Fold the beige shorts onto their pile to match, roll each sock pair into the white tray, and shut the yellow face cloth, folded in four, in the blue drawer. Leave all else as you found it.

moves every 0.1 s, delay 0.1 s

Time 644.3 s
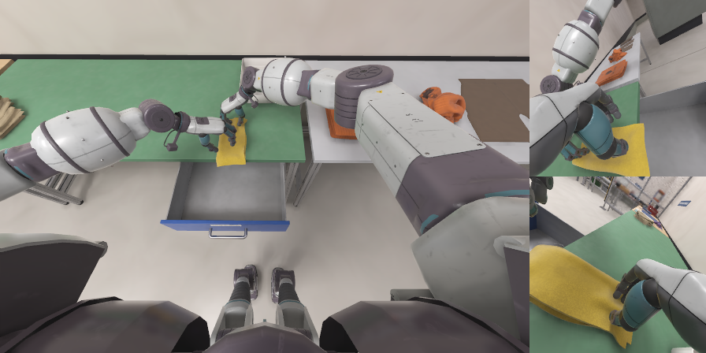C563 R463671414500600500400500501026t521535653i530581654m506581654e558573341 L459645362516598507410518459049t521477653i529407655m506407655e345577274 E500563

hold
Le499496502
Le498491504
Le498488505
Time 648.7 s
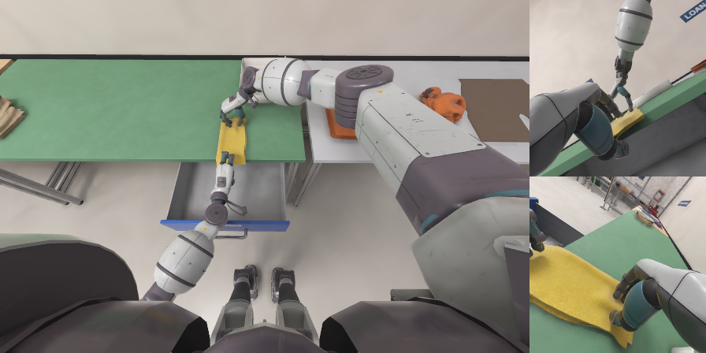C563 R463671414500600500400500501026t521535653i530581654m506581654e558573341 L463675357501561579499579439055t522480653i530404655m506404655e408644197 E500563

L500500522t500499500i500501500m500501500
L500497514501500500500m500502500
L500495505503500500500i500502500m500501500
L500494499503500500500t500498500i500502500
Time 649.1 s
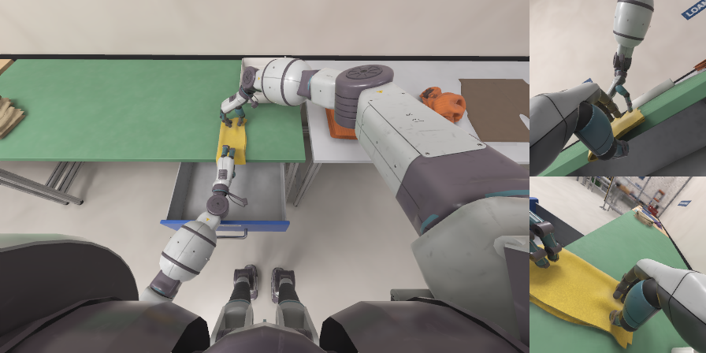C563 R463671414500600500400500501026t521535653i530581654m506581654e558572341 L463675364501560580499580440054t522479653i529405655m506405655e410647204 E500563

L500493498503500500500t500494499i500505499m500502499
L500493498504500500500t500498500i500502500m500502500
L500493499504500500500t500497500i500503500
L500493499503500500500t500501500i501500500m500500501
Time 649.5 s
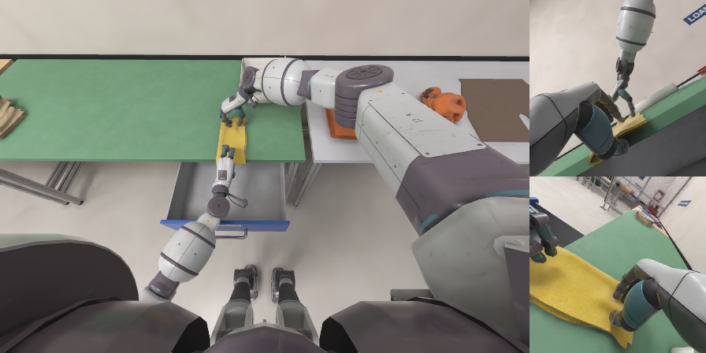C563 R463671414500600500400500501026t521535653i530581654m506581654e558573341 L463672364501556583499583444048t522476653i529409655m506407654e408646204 E500563

L500493499503500500500t500498500i500502500m500503500
L500494499503500500500t500497500i500503500m500502500
L500494500503500500500t500489499i500508499m500504499
L500495500t500499500i500502500m500502500
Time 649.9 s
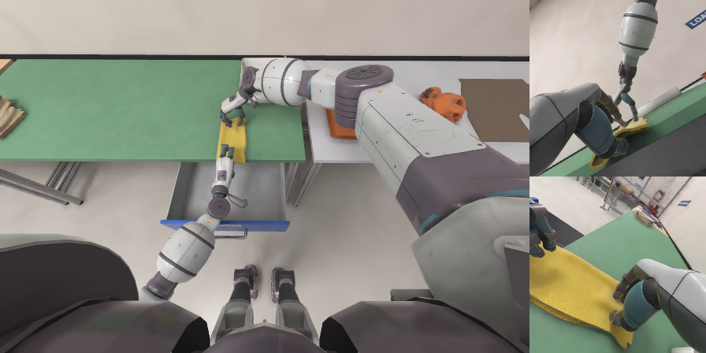C563 R463671414500600500400500501026t521535653i530581654m506581654e558572341 L463669363501553585499585447043t522473653i530412655m506409655e406645205 E500563

L500495501502500500500t500499500i500501500m500501500
L500496501502500500500t500494499i500505499m500503499
L499497503502500500500t500499500i500501500m500502500
L499498504502500500500t500499500m500504500
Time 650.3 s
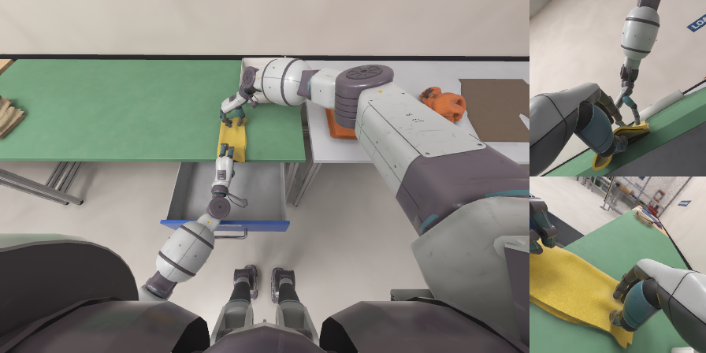C563 R463671414500600500400500501026t521535653i530581654m506581654e558572341 L463667364501550586499586450032t522467653i530417654m506412654e405645205 E500563

L500499505502500500500t500497500i500502500m500501500
Lt500502500i500499500
L500500501t500502500i500499500
Lt499502501m500502501
